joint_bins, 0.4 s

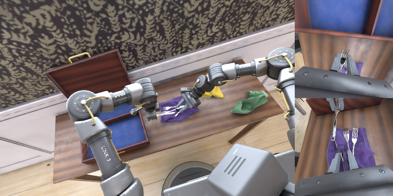R joints 91 27 -109 101 -35 13 69, 500 -22 32, -8 64 -77, 99 14 0, 24. L joints 108 18 -115 109 -67 10 82, 490 142 68, 1 0 -100, 99 -12 1, 19. Torso joints 608. Base. Camera 128 145 883, 51 -1 -86, -26 -95 -15

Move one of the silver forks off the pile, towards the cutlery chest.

130 130 129 131 125 127 134 62 129 128 125 123 132 128 84 21 128 128 128 128
